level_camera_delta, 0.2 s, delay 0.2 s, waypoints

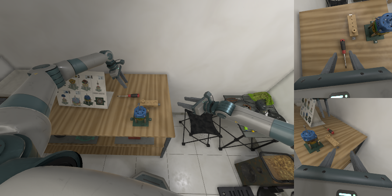R 240 607 465, -52 57 64, 77 -1 63, 60. L -172 637 662, 34 94 0, 0 0 -100, 50. Base. Head 16 51. Camera 1644, 0 78 63, 100 0 0

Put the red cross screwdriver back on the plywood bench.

R500501500500500500500 L498472499500501499500 B500500500 E501500
